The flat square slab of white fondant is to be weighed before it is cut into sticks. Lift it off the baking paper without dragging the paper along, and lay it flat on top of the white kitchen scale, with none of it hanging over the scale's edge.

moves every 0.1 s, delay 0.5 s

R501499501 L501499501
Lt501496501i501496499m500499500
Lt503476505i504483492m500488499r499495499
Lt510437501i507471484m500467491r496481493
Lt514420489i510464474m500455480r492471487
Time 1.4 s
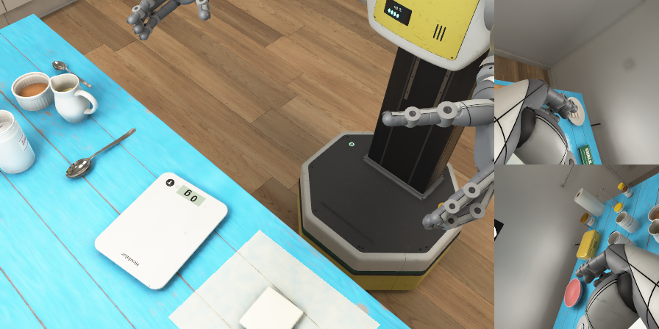C552 R468620417480508402408534522104t509490633i525612635m507613635r489613631e461616533 L546611335405514471468462587104t509510633i525388635m507387635r489387631e663616351

Lt513430482i509469473m500461477r489463475
Lm499474478r491475481
Lr494483483
Lt502491494i501495494
Lt502493495
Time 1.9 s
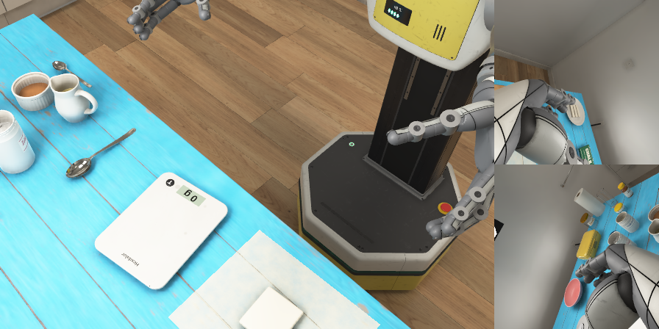C552 R468620417480508402408534522104t509490633i525612635m507613635r489613631e461616532 L546611335405514471468462587089t514472638i530368626m507365632r486375628e663616351

Rt501504501i501504499m500501500 Lt501495496r500499498
Rt503524505i504518492m500512499r499505499
Rt510563501i507529483m500532491r496519493
Rt514580489i510536474m500545481r491533484
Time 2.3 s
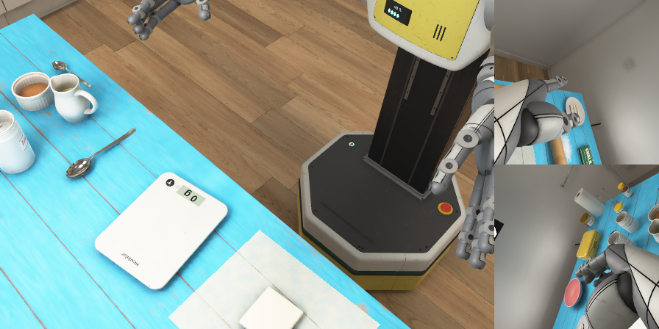C552 R468620417480508402408534522104t509490633i525612635m507613635r489613631e461616532 L546611335405514471468462587064t525418620i537345604m506331607r476342604e663616351

Rt513570482i509530474m499540475r489534479
Rm499524480r491528476
Ri502510488m500512487
Rt502510493i501505494
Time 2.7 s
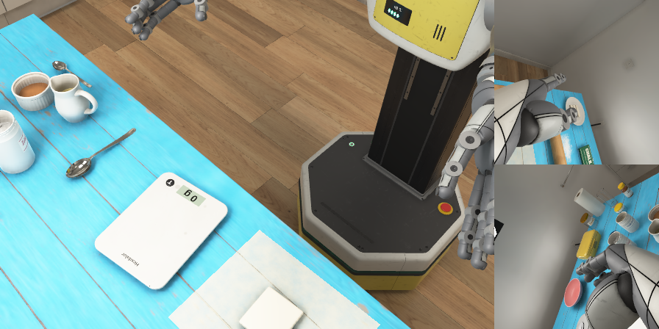C552 R468620417480508402408534522102t510502636i527621631m507619635r488616631e461616532 L546611335405514471468462587059t526412616i537342601m506331606r476343604e663616351

Rm500499502r499500500
R502497498501499499500i500499501m500492509r500494507 L499497501501501499500i499503504m500504505r500501500
R504494492503497496500i499494507m500488513r501491511 L497495499504503498500i499507508m500508509r500504505
R508492482505494493500i498490511m500488512r501488512 L495493497507505496500i498510511m500511512r501508508
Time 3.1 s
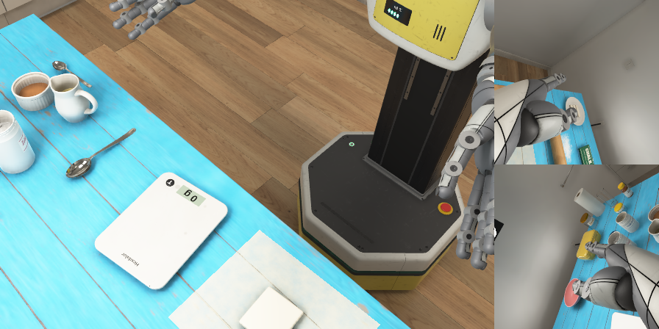C552 R468620417480508402408534522063t525580621i537654605m506666610r477655606e461616532 L546611335405514471468462587059t526412616i537342601m506331606r476343605e663616351

R512492472507492490500i498488511m500488510r502487511 L493493495510506495500i498512511m500512512r501508507
R515495463509491489500i498487511m500494505r501489509 L491495494511507494500i498512511m500513512r501509508
R517498457509490489500i499494505m500494504r501496503 L489499492512508494500i499506505m500506505r501505504
R518503454509490489500i499494505m500493505r501494504 L488504492512509494500i499507506m500505504r501506504
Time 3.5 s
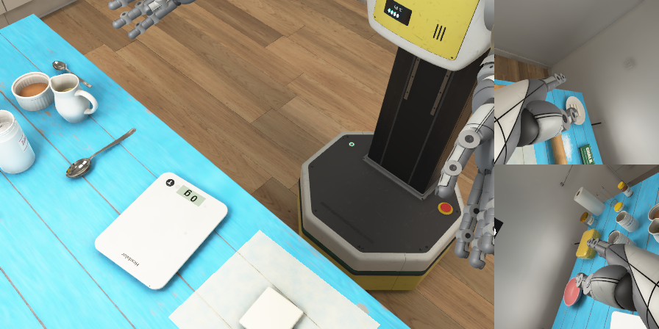C552 R469620417481510402409535521056t526588616i537656603m506664612r476656606e461616532 L545611335405515473469461587058t526412616i537344603m506333608r476345607e663616351

R519507453508490489500i500498502m500498501r500499500 L488509492511508494500i499505504m500506504r501505504
R519511454508491490500t501502498i500495503m500494504r500496503 L488514493510507494500i500501500m501500500r500501500
R518515456508492490500t501504496i499494504m500492505r501492505 L487518493509507495500t500499499i500502501m500503501r500504503
R518519457507492491500t500500501i500498501m500498502r500498502 L487522494509507495500t501497497i500504502m500506504r500506504
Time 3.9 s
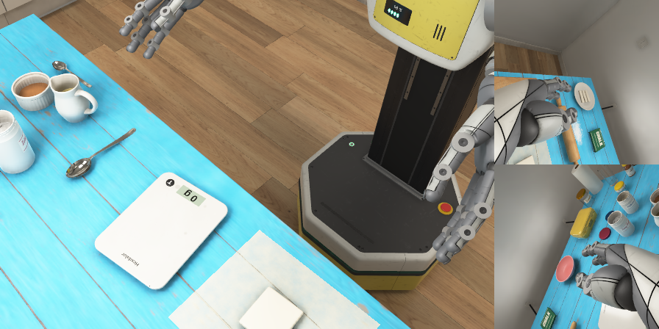C552 R474618403495523403413546516042t526588616i535641617m506652624r477641619e461614522 L541609333405526485473450582043t526412616i535358617m506348623r477355617e660616350

R517524458506492491500t500499502 L487526495509506495500t501495495i499508505m500509505r501508505
R516527460506493491500i500501499 L487530496509506495500t500501501i500501500m500502501r500501501
R515531462507493491500m500501499r500501499 L486534496509506495500i500498499
R514534465507493492500t500499500 L486538497509506495500m500496498r500497498
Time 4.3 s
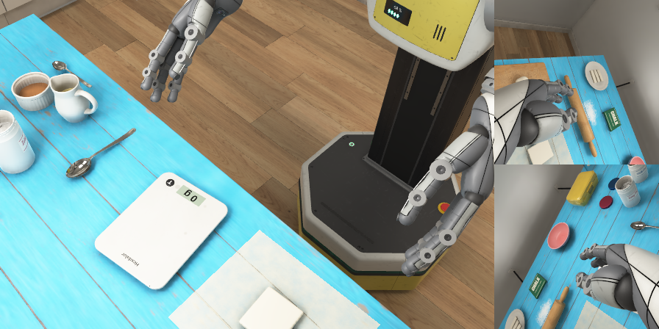C552 R483622382512535407419558511036t527589615i534637620m506646628r478638622e463615502 L536615329407536501477439576039t526412616i534362620m506351626r478360620e654618348

R513537468506493492500 L487542498508505495500
R512540471505494492500t500499500 L487545499508505496500
R510543474505494492500 L487547500508505496500
R509544478506494493500 L488549501507505496500
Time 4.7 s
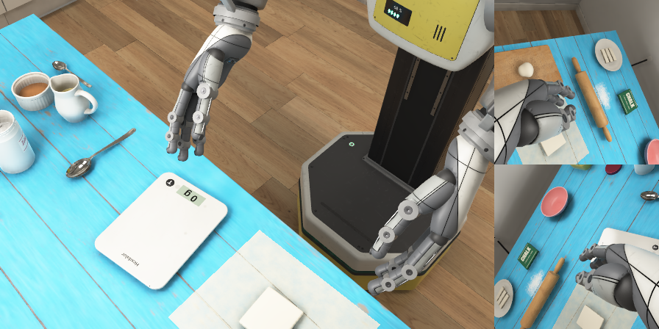C552 R491633364528541413427568509035t526588616i534635621m506645629r478636623e469620484 L530627327410542515479431569031t527409613i534367623m506358629r478365624e648624346

R508545482506495493500 L488550502506505496500
R507542486504496494500t500501500 L490547502506504496500
R505536490503496495500 L492540502505503497500
R503528494503497496500 L494531503504502498500
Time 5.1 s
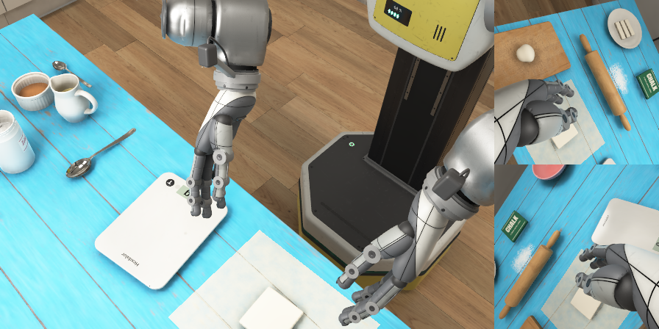C552 R497650350542545421435576508036t526588616i534635621m506645628r478636623e476629470 L525646326415545528480423561036t526412615i534365621m506355628r478364622e642632345

R502521497502498497500 L496524504503502499500
R502513499 L498515503501501499500
R501505501 L499506502
hold
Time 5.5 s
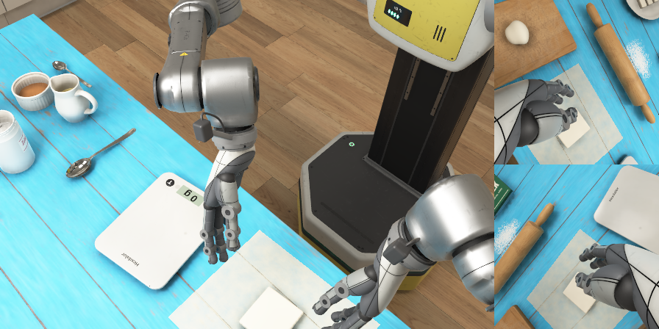C552 R501669342553546429442581510036t526588617i534635621m506645628r478636623e483639461 L520667326420546538479419554036t526412616i534365621m506355628r478364622e637643345

L500498502500500500500
hold
hold
L500498501
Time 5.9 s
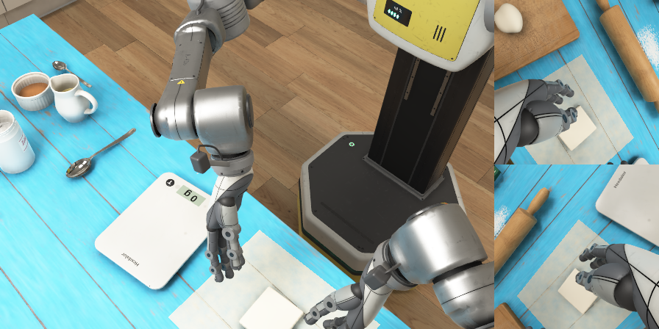C552 R502677340556546431445583510035t526589616i534635621m506645628r478636623e486644458 L518677327422546542479417552036t526412616i534365621m506355628r478364622e634649346

R501497503 L500497502
hold
R500498503
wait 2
R505513497501499504500 L491513507497500498500
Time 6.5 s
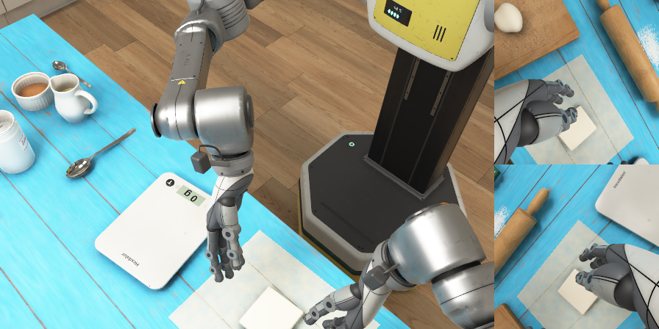C552 R502677340556546431445583510035t526589616i534635621m506645628r478636623e486645458 L518677327422546542479417552036t526412616i534365621m506355628r478364622e634649346

R511526492502499508500 L482527513494500497500
R515533488503499508500 L479533516493500496500
R516531488504500507500 L483531515494500495500
R513524492504500505500 L488524512495500495500
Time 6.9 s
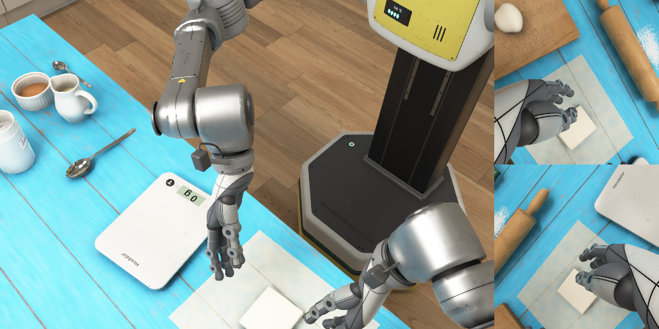C552 R502677341556546431445583510035t526589616i534635621m506645628r478636623e486644459 L518677327422546542479417552036t526412616i534365621m506355628r478364622e634648346

R508516496502501504500 L493516508497500496500
R503508500501501502500 L497507505
hold
hold
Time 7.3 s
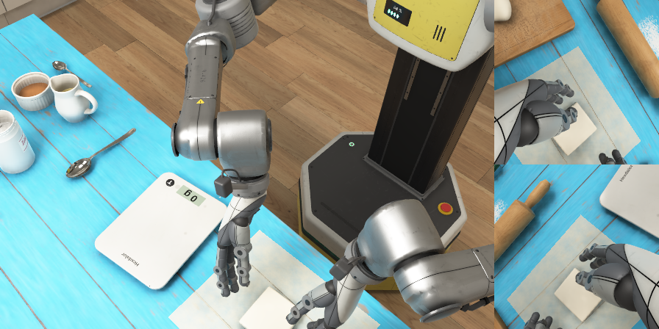C552 R507688336553553434437577512035t526589616i534635621m506645628r478636623e490646454 L511688332424553538475422558036t526412616i534365621m506355628r478363622e629651346

hold
R500499502 L500499501
R500500502 L500500501
R500501502 L500501502
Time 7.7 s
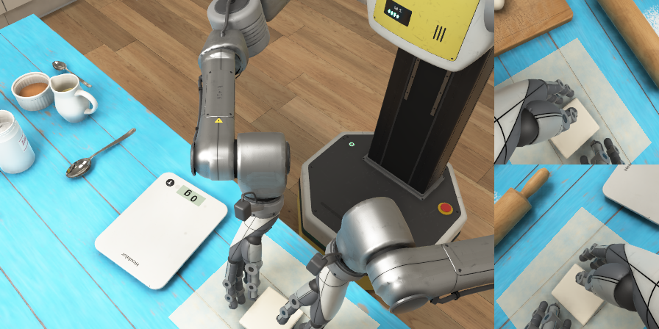C552 R509695334550558435434574515035t526589616i534635621m506645628r478636623e496647450 L509695334427557537472426561036t526412616i534365621m506355628r478363622e624653347

R500502502 L500502502
R500502501 L500502502
R500501501 L501501501
R500502502 L500502501
L500503501
R500499501 L500499501
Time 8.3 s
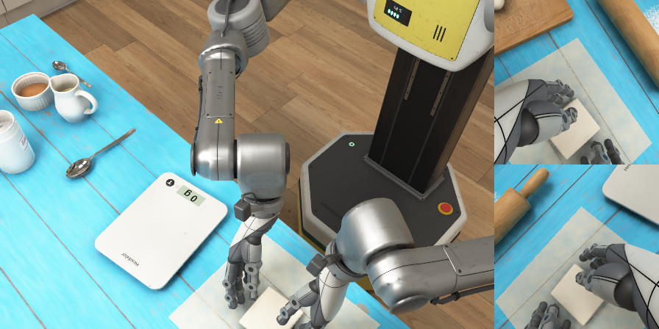C552 R509695334550558435434574515035t526589616i534635621m506645628r478636623e496647450 L509695334427557537472426561036t526412616i534365621m506355628r478363622e624653347

Rm499501499 L499499501
Rm499502499r499501499 Lm498498499
hold
hold
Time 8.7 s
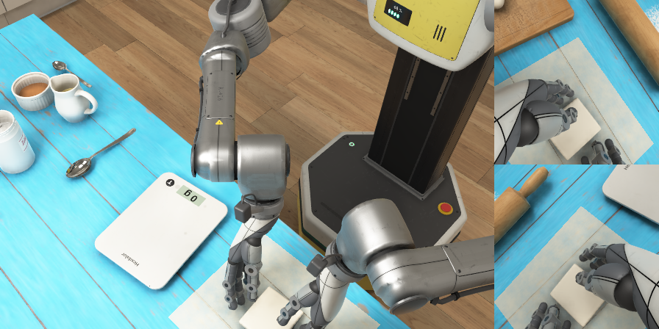C552 R509696334550558435434573515035t526589616i534635621m507644629r478636623e496648450 L509696334427558536472426561035t526412616i534365621m507356629r478364622e624653347

Lm499498498
hold
R502499500 L498499503
R504498498500499499500 L496498505500499501500
R507498496m499501499 L493499507
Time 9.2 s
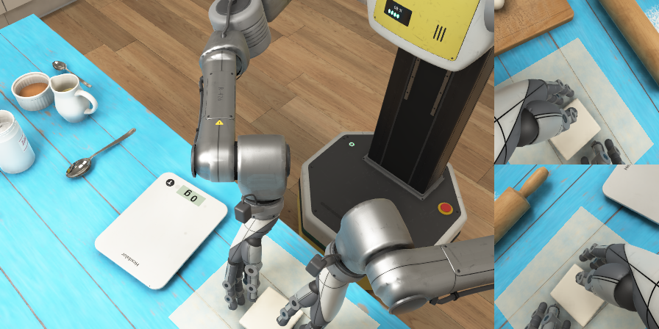C552 R509696334550558435434573515035t526589616i534635621m506645629r478636622e496648450 L509696334427558536472426561035t526412616i534365621m506356629r478364622e624653347

R508499495499500499500 L493499508
R503497500495500495500 L498498503505500505500
R495495506490500489500 L505495497510500511500m499501501
R490494510487500485500 L510495493512500515500
R489495511487500484500m499499501 L510496493512500516500
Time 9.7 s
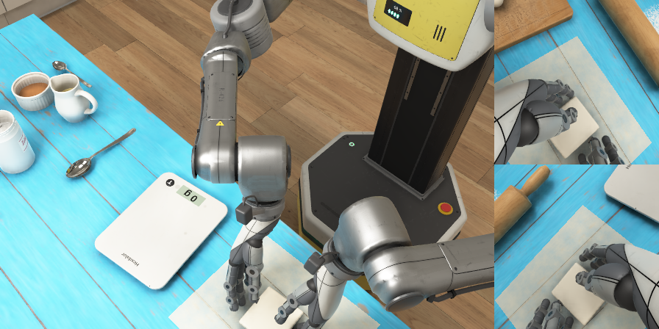C552 R510696333550558436434574515036t526589616i534635621m506646628r478637622e497648449 L508696335426557536472426561036t526412616i534365621m506354627r478364622e623653347

R489497510487500484500 L511497492513500516500m499501501
R489498510487499484500m499499501 L512497492513500516500
R489499511487499484500m499499500 L512498491513500516500
R489499511487500484500r501500501 L512499491513500517500
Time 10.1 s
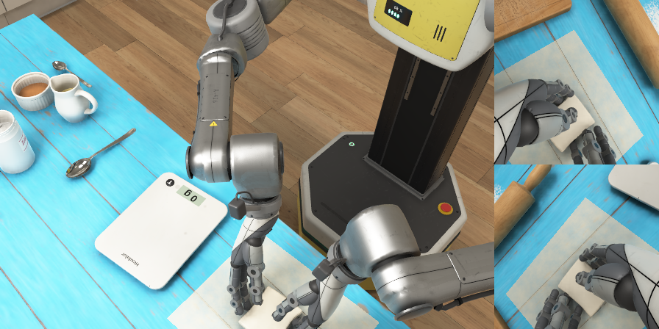C552 R510694333555547431441581508036t526589616i534635621m506646627r478637622e495651451 L508694335421547540479419554036t526412616i534365621m506354627r478363622e625656348

R488500511487500484500 L512500492513500517500
R489501511487500484500 L512501492513500516500
R489502511486500484500 L511502492513500516500
R490503511487500484500i499496503m500495504r500499500 L511503492512500515500i500503501m500503502r500504502
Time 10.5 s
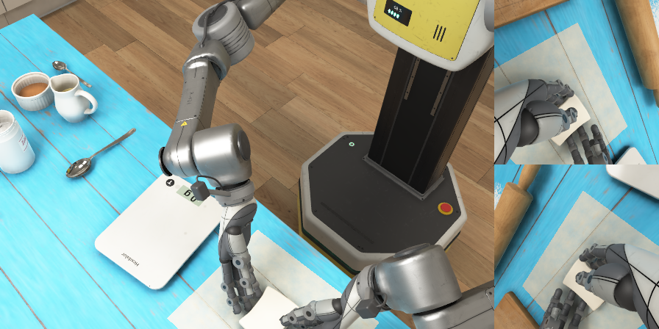C552 R506691337563521426460592493035t526589616i534635621m506645628r478637622e487663462 L512692331414522546498408539036t526412616i534365621m506355628r478363622e635666349

R491505508491501487500i500499501m501498502r499502498 L509505494509499512500i500501500m500501500r500501501
R494506504495501491500i500497502m501496503r499500500 L505506496506499507500t500499499i500503502m500504502r500504503
R497505502496502494500t500500499i499494503m500492504r500494503 L502505498505499505500t501497498i499509505m500509505r501509505
R498506502497502495500i499491505m500489505r501491505 L501505499504499504500t501495496i498512506m500514507r501512506
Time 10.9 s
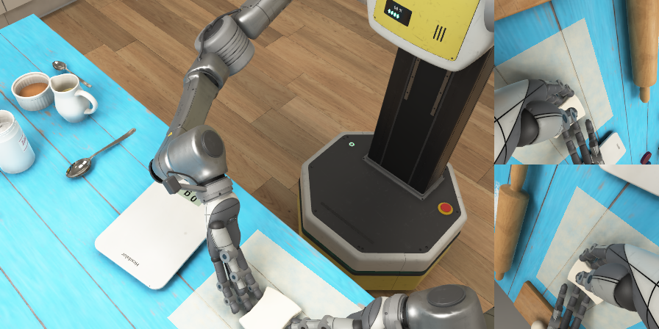C552 R501691341565494424481595476035t526589616i534635621m505645628r479637623e487677470 L517691327412493548519404521036t526412616i534365621m505355628r478363622e640678354

R499504500498501495500t500501499i498487506m500486506r501488505 L500503500503499503500t501495495i498513506m500517508r502514506
R500501500498499496500t501504496i498485506m500481507r502484506 L499500501503500502500t501498497i498515505m500518506r502516506
R500496501497499497500t501505495i498486504m500481506r502485505 L499495501503500503500t500499498i498514504m500516505r502514504
R500491502497500497500t501503497i498488503m500484504r502486504 L499491502503500503500t499506505i500500499m500499499r500501500
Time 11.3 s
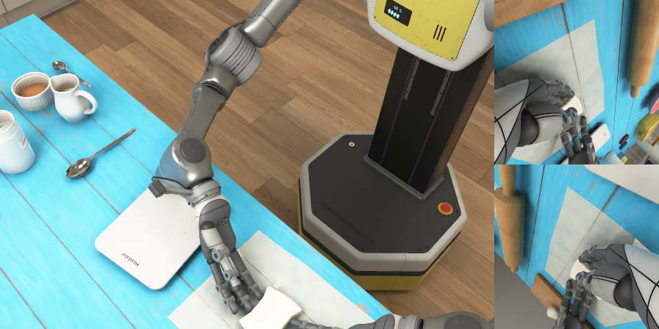C552 R498692343562475425496594466032t526589616i534633623m506642630r479634624e492687473 L520692325414475545532406510032t527411615i534367623m506358630r478366624e640688359

R499486504498501497500t499496504i501504498m500506498r500502499 L497487504502501503500i501494498m500493497r499495498
R496483507498502498500m500513496r499507498 L493484506501502502500t499505505m500490496r499492497
R488483514498503499500m500515495r498510497 L486482511501503502500m500494498r499496498
R481483521498504498500m499508497 L478482516501504502500r499498499
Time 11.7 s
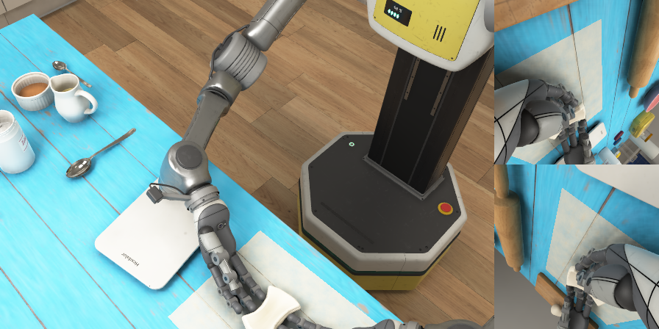C552 R497694343560470426502593464013t527591614i531617630m506624638r480619631e494690473 L520694324415470543536407506009t528406610i531385630m506378639r481384632e639691361

R473484529498505498500i500501500r499502499 L469484523502505502500m500499500
R467486534498506498500m499500500 L463485528502506502500m500502501
R464489537498506498500m500498501 L459489531501507501500r500501501
R465492538498506499500m500497501r500499500e491508530 L458492531501506501500m499503501r500502501
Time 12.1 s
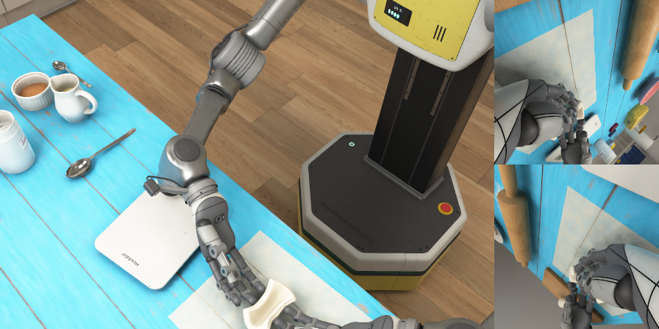C552 R495688344557466425504592461016t526589616i532617630m506626637r481618631e493690474 L518688325417466544539408503019t526412616i532382629m506372636r480381630e638691361

R465496537499506499500m500496501r500498501 L458495532501506500500m499503501
R465498537499506499500m500496501r501497501 L458497533500506500500m499503501r500502501
R465499537499506500500m500496502 L457499533499506500500m500503501
R465501536500506501500 L457501533499506499500r501502501
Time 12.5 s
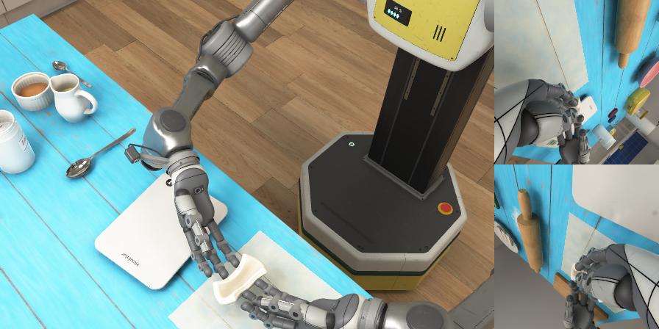C552 R482682357550463421503591459021t526588616i532619629m505632635r480622630e486692486 L504682335422462550542409497020t526412616i532382629m506370636r480379630e627689360

R468505533501506501500m501497501r500498500 L460504531499506499500
R472507529501506501500 L464507528498505499500
R478508523502505501500 L470508524498503498500r500501500
R484509517503503502500r500500501 L477509520497501497500m501501500
